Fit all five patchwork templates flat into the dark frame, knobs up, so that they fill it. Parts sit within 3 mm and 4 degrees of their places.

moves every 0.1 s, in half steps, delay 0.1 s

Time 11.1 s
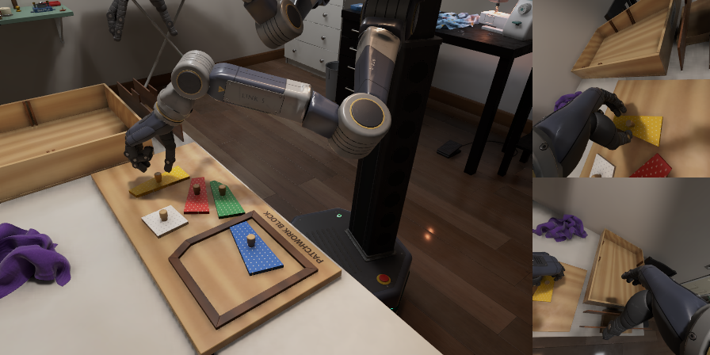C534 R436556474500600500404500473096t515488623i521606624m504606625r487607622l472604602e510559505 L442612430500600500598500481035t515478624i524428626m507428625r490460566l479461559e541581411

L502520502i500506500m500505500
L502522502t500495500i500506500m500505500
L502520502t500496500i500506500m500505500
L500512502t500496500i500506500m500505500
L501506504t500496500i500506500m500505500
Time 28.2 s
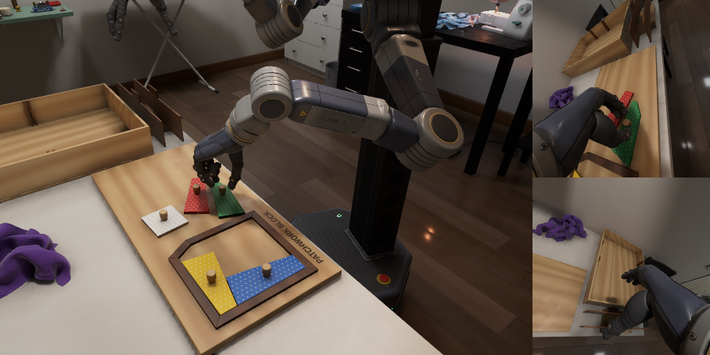C534 R436556475500600500404500473096t515488623i521606624m504606625r487607622l472604602e510559505 L478615417500600500591500460024t515473624i524435626m506434625r490460566l478461559e573589410

L502512502t500496500i500507500m500505500
L503506504t500496500i500507500m500505500
Lt500496500i500507499m500505500
Lt500496500i499507499m500505500
Lt500501500i499502500m500505500
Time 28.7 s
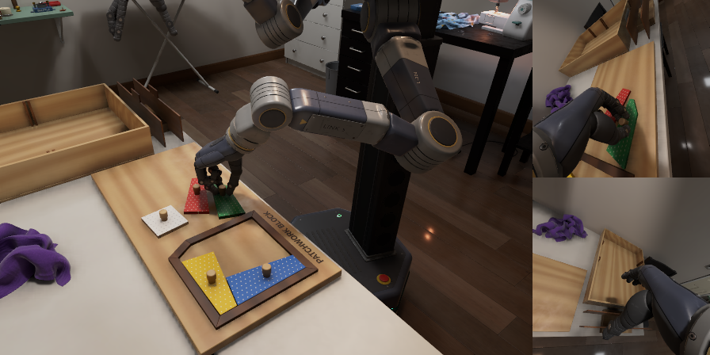C534 R436556475500600500404500473096t515488623i521606624m504606625r487607622l472604602e510559505 L478619417500600500591500460009t515468624i524445626m506442625r490460566l478461559e574590411

Lt500497499i499502499m500501499
Lr500500498l501500499
Li500501499l501500498
hold
Lr500499498l500499498
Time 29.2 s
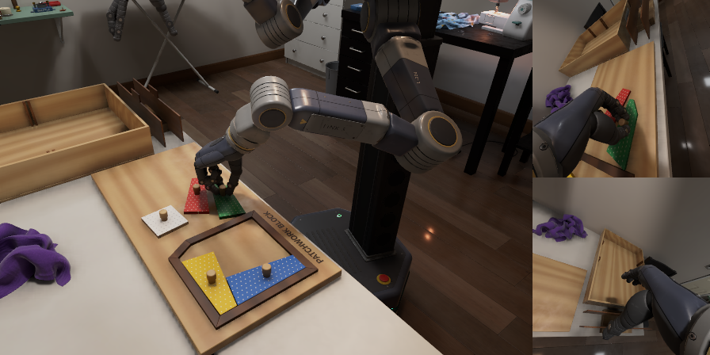C534 R436556474500600500404500473096t515488623i521606624m504606625r487607622l472604602e510559505 L478619417500600500591500460008t515468624i524446625m506443625r490460564l479461558e574590411

hold
L500490502
L500480502
L502460502
L502448498500494500500
